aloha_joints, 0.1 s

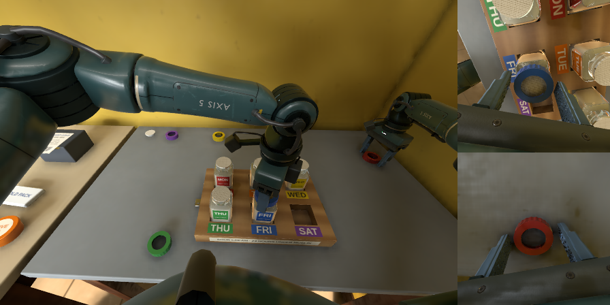R joints 84 54 -96 30 -83 83 -120, 508 -608 14, -1 1 -100, 100 10 -1, 70. L joints 109 -8 -99 91 -72 79 -28, 329 -128 119, 1 1 -100, 83 -56 0, 65. Torso joints 288. Base. Head -8 41. Camera 113 -11 444, 75 -10 -66, -13 -99 0
[1.900, -0.140, -1.721, 1.592, -1.252, 1.385, -0.492, 0.59, 1.474, 0.944, -1.673, 0.526, -1.440, 1.441, -2.092, 0.63, 0.288, 0.000, 0.000, 0.000, -0.134, 0.717]

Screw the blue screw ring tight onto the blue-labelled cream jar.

[1.940, -0.147, -1.757, 1.589, -1.203, 1.345, -0.040, 0.59, 1.475, 0.945, -1.673, 0.527, -1.440, 1.441, -2.092, 0.63, 0.288, 0.000, 0.000, 0.000, -0.134, 0.717]
